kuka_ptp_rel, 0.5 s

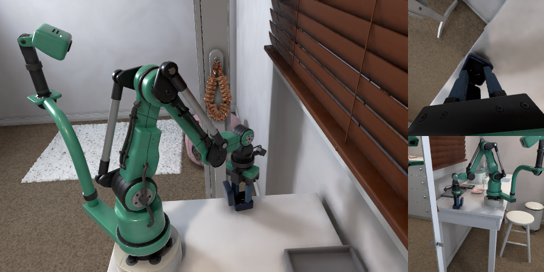R joints 11 22 151 0 90 165, 266 -53 35, 0 0 -100, 6 -100 0, 28. Camera -218 -418 579, 60 61 -52, 69 -72 -6

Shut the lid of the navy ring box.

PTP_REL {A1 -0.96, A2 -19.78, A3 -19.69, A4 -0.04, A5 -2.04, A6 -4.04}
GRIP(0.1)
